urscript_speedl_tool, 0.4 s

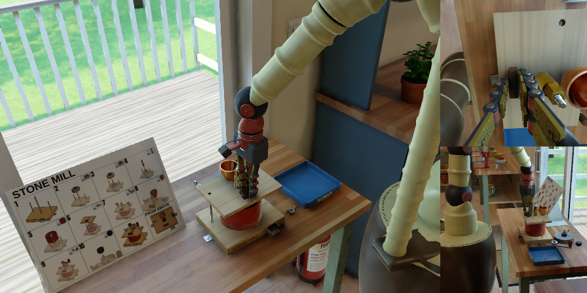R 47 723 838, -2 100 1, -56 -2 83, 15. Camera 892, -3 56 83, 100 5 0

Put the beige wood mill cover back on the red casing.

speedl(in_tool([0.001, -0.002, 0.035, 0.00, 0.00, 0.00]), a=5)
rq_move(242)
